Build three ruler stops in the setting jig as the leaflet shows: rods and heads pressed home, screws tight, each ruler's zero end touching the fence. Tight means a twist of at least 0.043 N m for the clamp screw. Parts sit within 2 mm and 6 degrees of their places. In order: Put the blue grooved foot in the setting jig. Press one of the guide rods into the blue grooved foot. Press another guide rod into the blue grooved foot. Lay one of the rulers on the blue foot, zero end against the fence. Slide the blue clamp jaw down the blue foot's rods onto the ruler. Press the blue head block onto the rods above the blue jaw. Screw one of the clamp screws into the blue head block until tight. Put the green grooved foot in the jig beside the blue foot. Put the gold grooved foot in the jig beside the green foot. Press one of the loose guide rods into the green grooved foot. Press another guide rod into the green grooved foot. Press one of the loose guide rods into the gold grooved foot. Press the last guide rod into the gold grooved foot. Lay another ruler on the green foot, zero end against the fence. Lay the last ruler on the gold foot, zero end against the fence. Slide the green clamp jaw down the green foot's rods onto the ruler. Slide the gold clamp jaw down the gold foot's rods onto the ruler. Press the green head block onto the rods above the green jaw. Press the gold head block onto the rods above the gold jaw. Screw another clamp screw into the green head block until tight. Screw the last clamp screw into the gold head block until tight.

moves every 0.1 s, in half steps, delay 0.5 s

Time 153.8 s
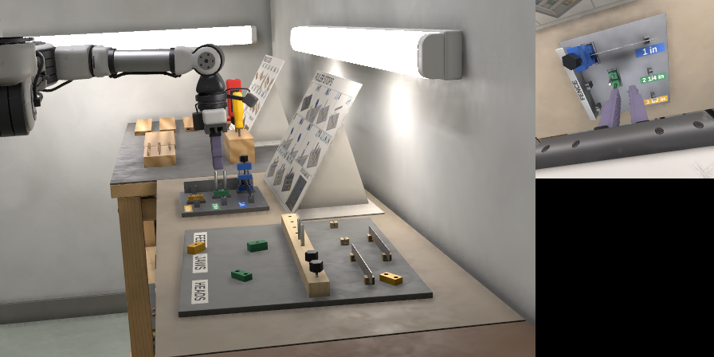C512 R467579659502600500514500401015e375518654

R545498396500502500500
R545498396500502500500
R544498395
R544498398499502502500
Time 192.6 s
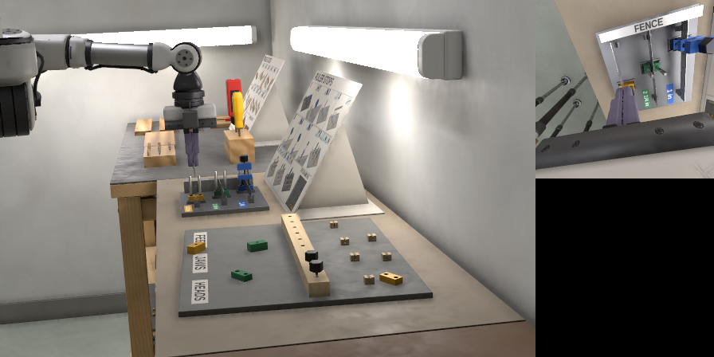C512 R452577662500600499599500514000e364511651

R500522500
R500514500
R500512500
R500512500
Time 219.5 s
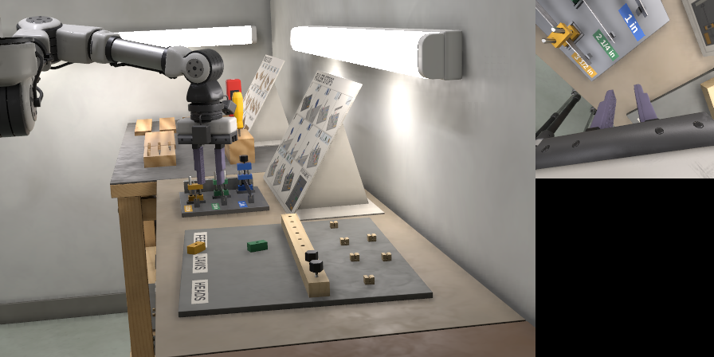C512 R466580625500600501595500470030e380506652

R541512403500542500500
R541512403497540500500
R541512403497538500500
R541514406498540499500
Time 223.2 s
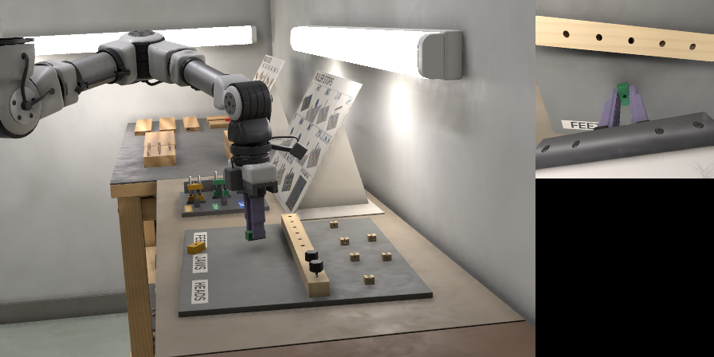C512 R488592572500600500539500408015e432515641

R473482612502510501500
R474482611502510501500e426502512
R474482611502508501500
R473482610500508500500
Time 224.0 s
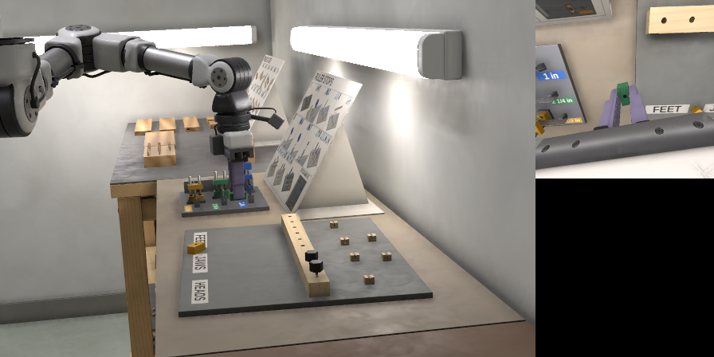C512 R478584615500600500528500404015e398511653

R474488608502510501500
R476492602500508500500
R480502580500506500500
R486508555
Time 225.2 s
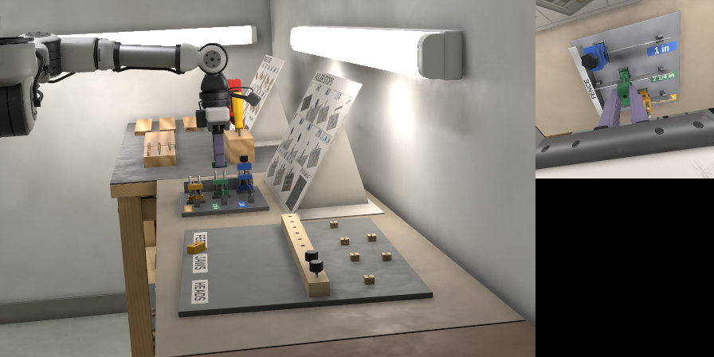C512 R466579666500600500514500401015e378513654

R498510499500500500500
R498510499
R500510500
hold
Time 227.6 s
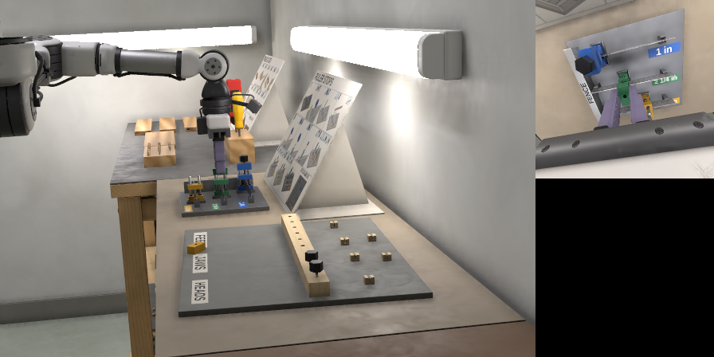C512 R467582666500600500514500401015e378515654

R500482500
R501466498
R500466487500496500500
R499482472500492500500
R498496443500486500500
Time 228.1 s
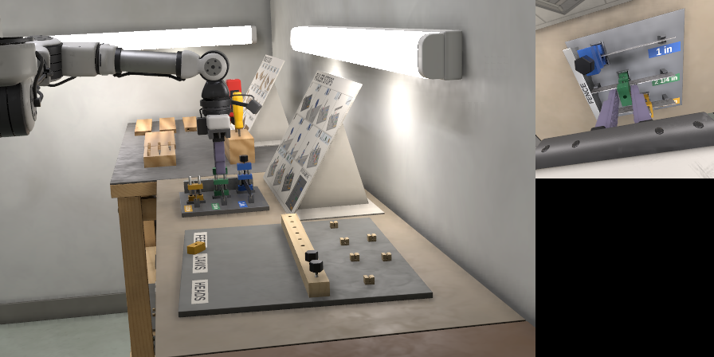C512 R467583666500600500514500401020e378515654

R497502418500480500510e494494498
R495506396500474500500
R497510388500472500500
R497512385498470499500
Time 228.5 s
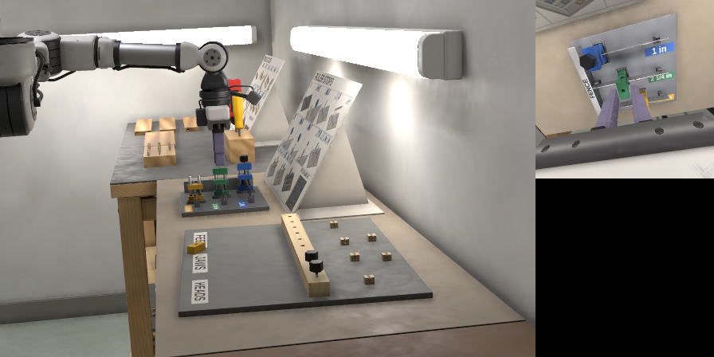C512 R466577664500600500516500401020e378513654

R498514383497470500500
R495514384497470500500
R497514385500470500500
R497514385500470500500
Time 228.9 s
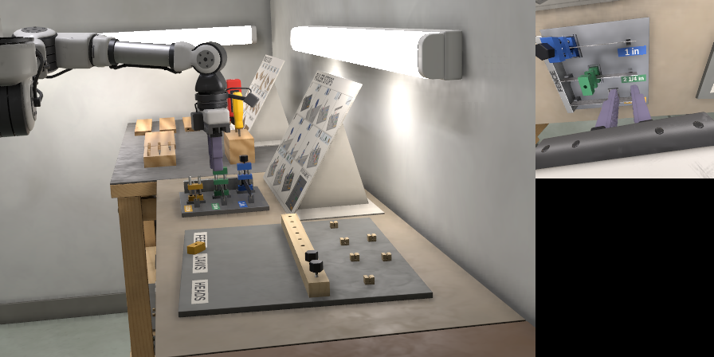C512 R466578648500600501530501405020e376511653

R498514383498470499500
R495514384497470500500e561498498
R495514386497470500500
R497514385500470500500
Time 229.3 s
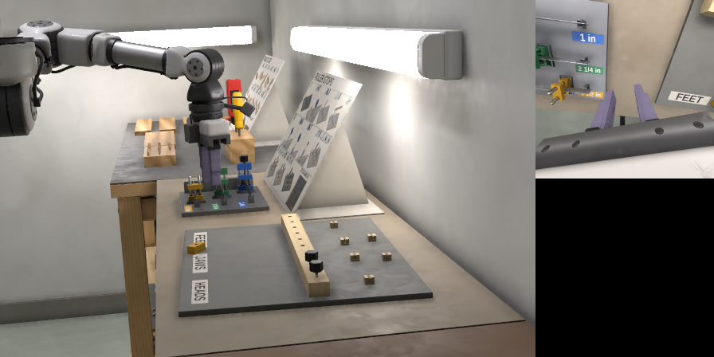C512 R465580624500600500549500413030e380508653

R498516386500470500500
R497518388498472499500
R497522398498474499500
R497524420498478499500
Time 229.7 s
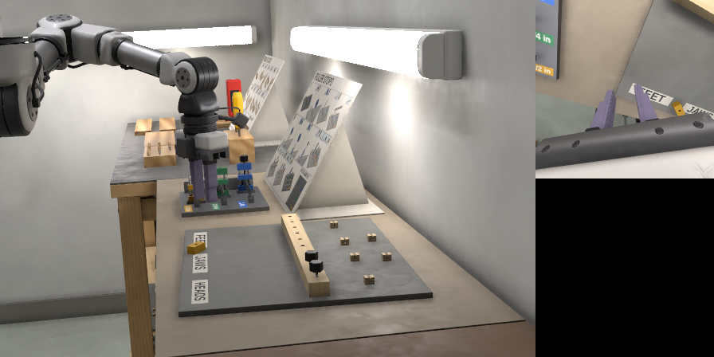C512 R464583601500600500566500425030e390505652

R498522446499484502500
R498514473499490502500
hold
R498502499
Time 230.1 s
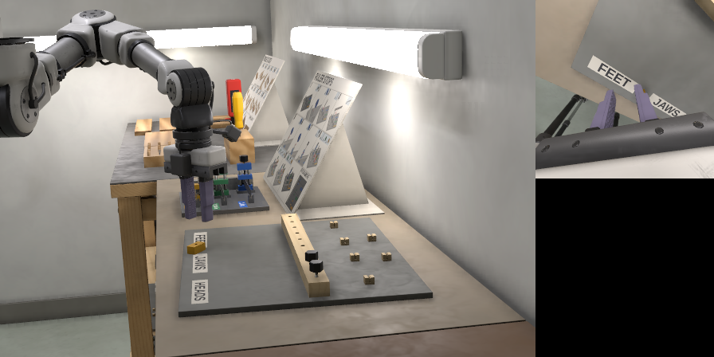C512 R463587578500600501580500440030e409504649

hold
hold
hold
R502514501
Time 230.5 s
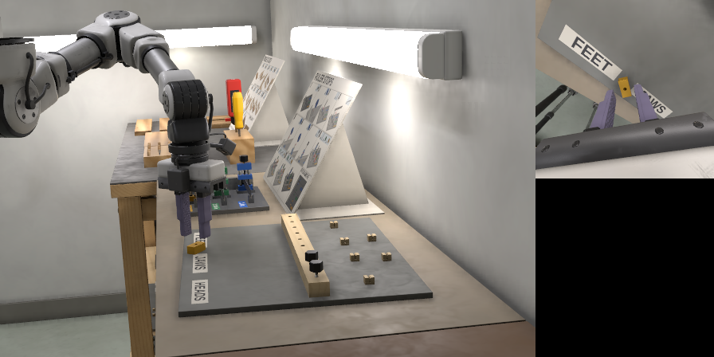C512 R462590568500600501586500448030e422505644

R503526500
R501532498
R500526500
R500514500
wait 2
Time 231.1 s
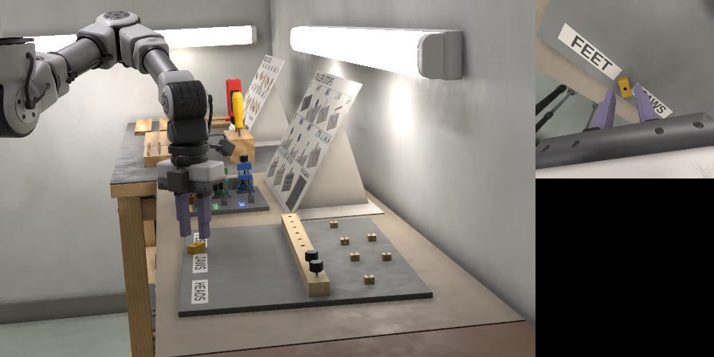C512 R462591568500600500586500448030e422506644

R500500500500500500470
hold
hold
hold
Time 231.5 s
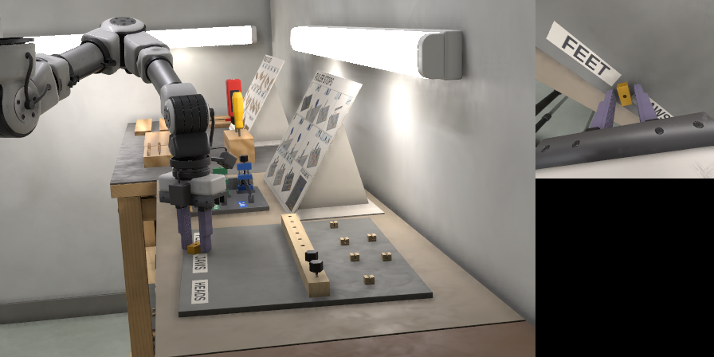C512 R462596568500600500586500448030e424508644

hold
hold
hold
hold
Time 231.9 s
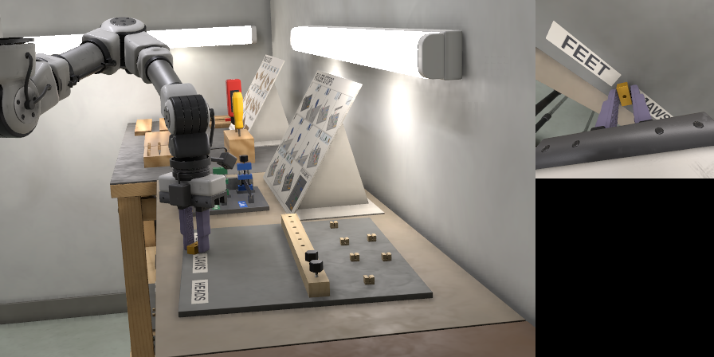C512 R462596568500600500586500448016e424508644

R500490503
R499480512500504500500
R496476532500510500500
R492478557500516500500e432492524
R491476581500524500500
R488476599500528500500
R488476606500530500500
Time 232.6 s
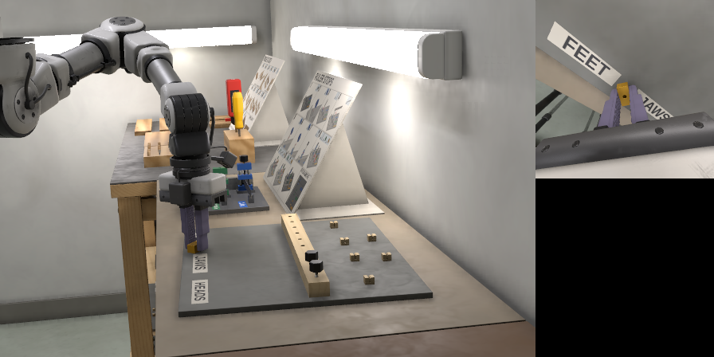C512 R463595569500600500585500448015e424508644

R487478608500530500500
R488478609500532500500
R487478610502532501500
R487478610503532500500
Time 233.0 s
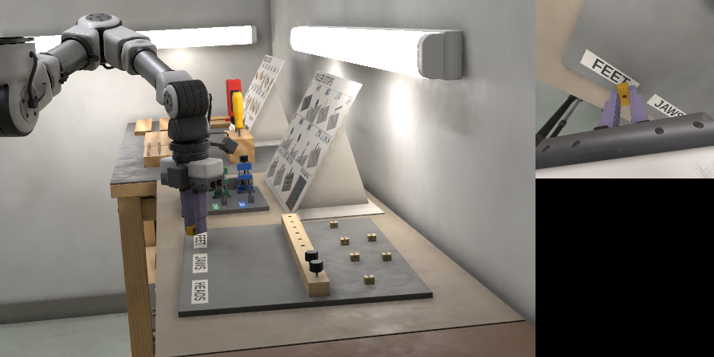C512 R461590581500600500578500437015e411506649

R488478609501532498500
R488480609500532500500e434510495
R488480609500532500500e446514495
R488480609502532501500e455516496
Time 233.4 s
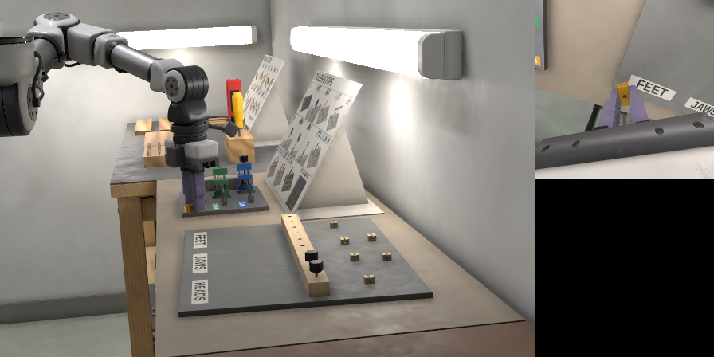C512 R459586603500600499563500422015e389504652

R488480609502530501500e464508495
R486484605502530501500e475510496
R488490599502528501500
R491500578501522498500
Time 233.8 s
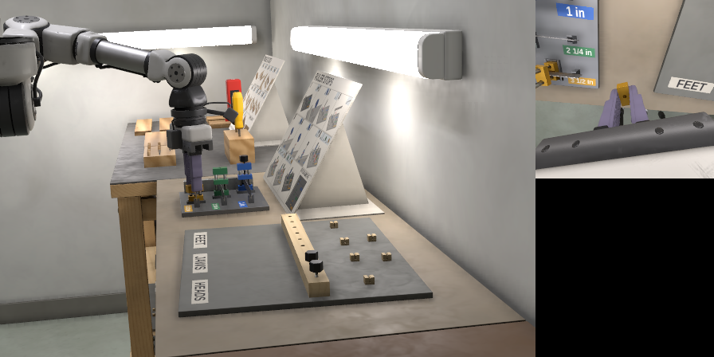C512 R457581625500600499544499410015e373505651

R495506554501516498500
R498506526
R498504509502504501500
hold
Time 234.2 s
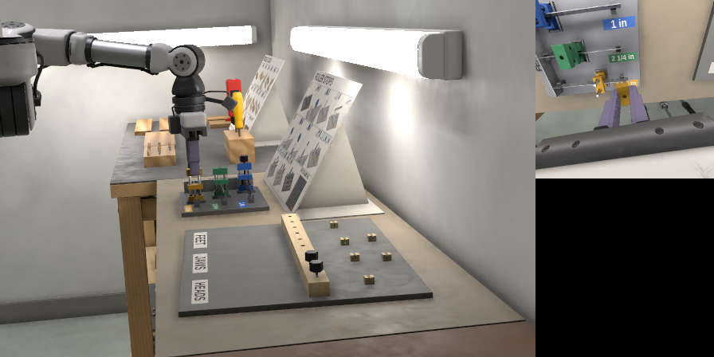C512 R454578647500600499524499403015e366508651

hold
hold
R501504498
R500510497500502500500
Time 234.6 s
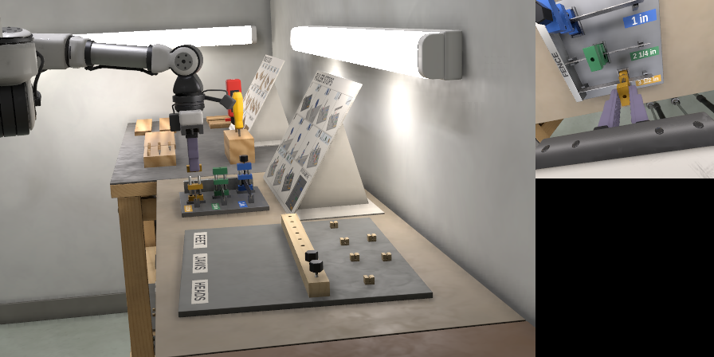C512 R453578656500600500515500401015e364510651

R498514499
R500512500
R500510500
R501510498
hold
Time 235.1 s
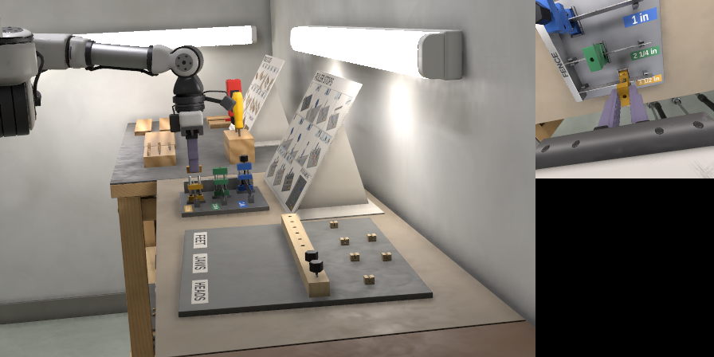C512 R453579656500600500514500401015e364510651

hold
hold
R500506500
R500510500
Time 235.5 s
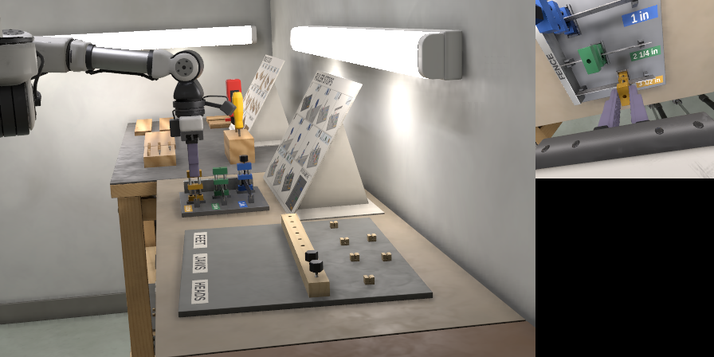C512 R453582656500600500513500401015e364511651

R500514500
R500518500
R500522500
R500524500
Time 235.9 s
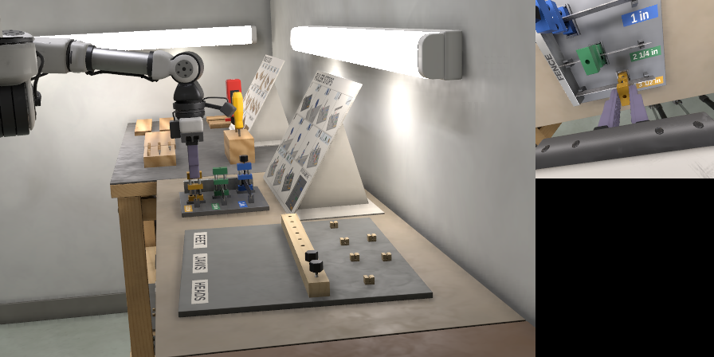C512 R453582656500600500513500401015e364512651

hold
R500524500
hold
hold
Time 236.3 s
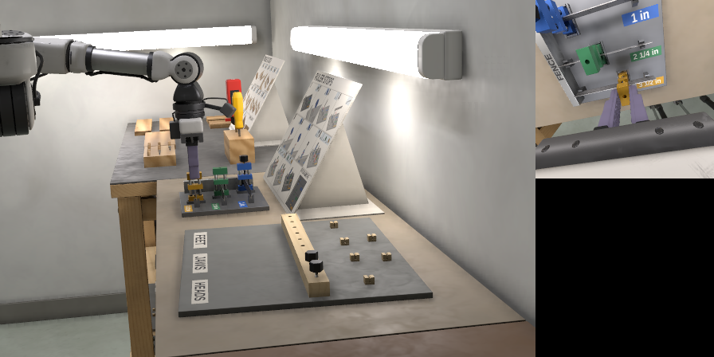C512 R453583656500600500513500401015e364512651

R500518500
R500512500
R500506500
R500502500499500502510
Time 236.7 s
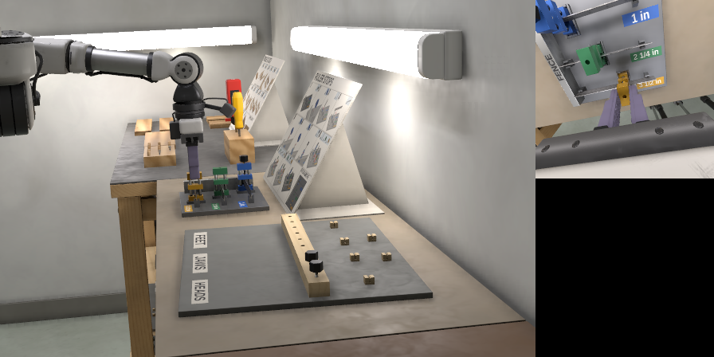C512 R453583656500600501513501401015e364512651

R500502500500500500505
hold
hold
hold
R500500500
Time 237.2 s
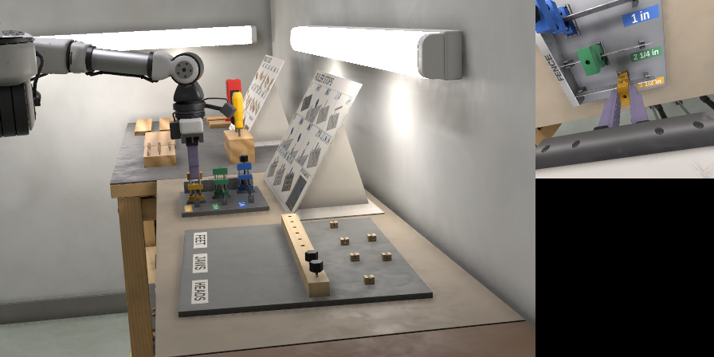C512 R453583656500600500513500401015e364512651

hold
hold
R500482500
R500466497
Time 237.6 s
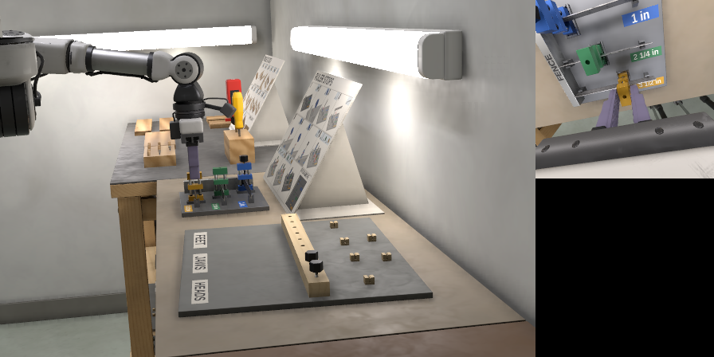C512 R453583656500600500513500401024e364512651

R503466490500496500500
R511480476500494500500
R523490452499490502500
R534494428500484500510
R541498408500480500500
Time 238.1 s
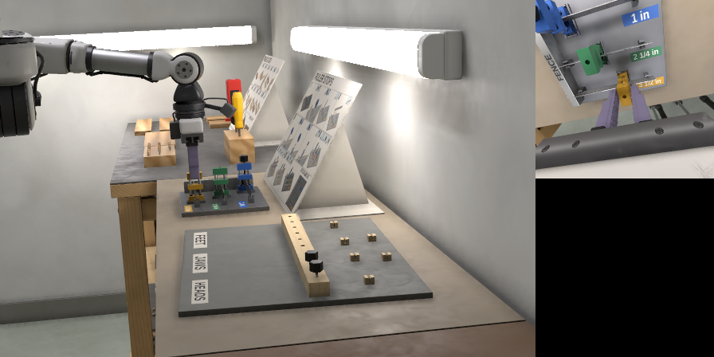C512 R453582656500600500513500401020e364511651

R546500399500478500500
R548502396498478499500
R548502396498478499500
R545502396500476500500
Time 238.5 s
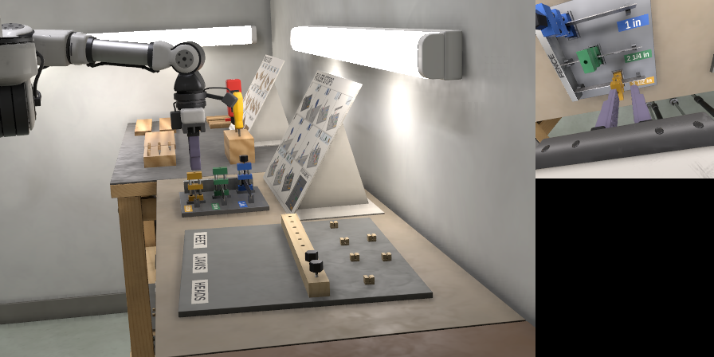C512 R455577651500600500517500401020e366508651

R545502396500476500500
R548504396500476500500
R548504396498478499500
R548504396498478499500
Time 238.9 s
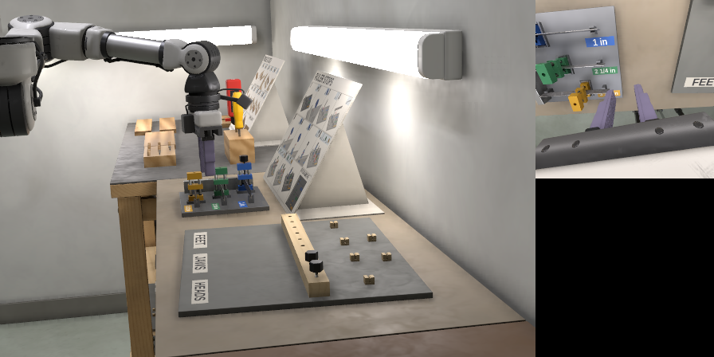C512 R464576632500600501532501405030e377505652

R545502396498478499500e598498476
R547502398500476500500
R548502396498476499500
R548502396498478499500
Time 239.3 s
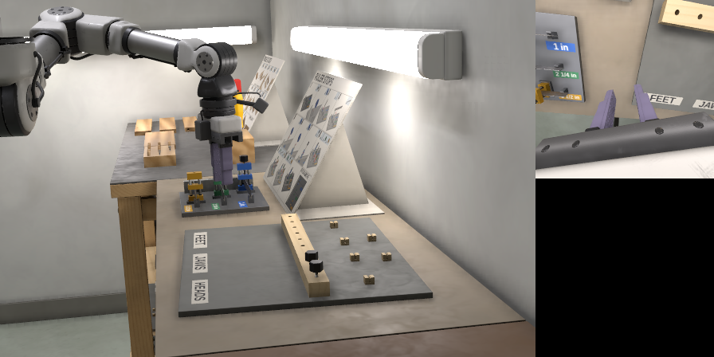C512 R473577611500600501547501412030e395501651

R548504396498478499500
R547504398500478500500
R547502398500478500500
R545502396500476500500
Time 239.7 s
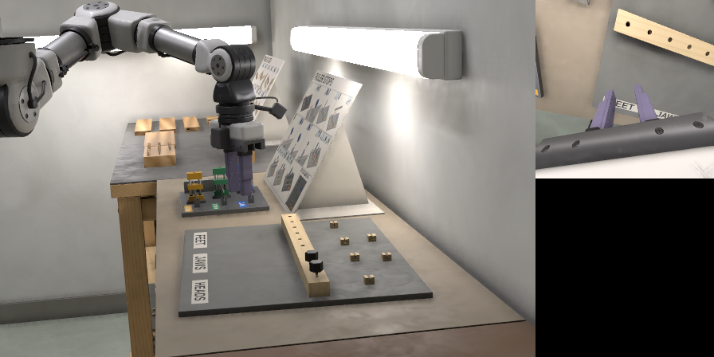C512 R482578590500600501560501420030e415500645

R548502396498476499500
R548504396498478499500
R547506398500478500500
R546510399500478500500e567520420
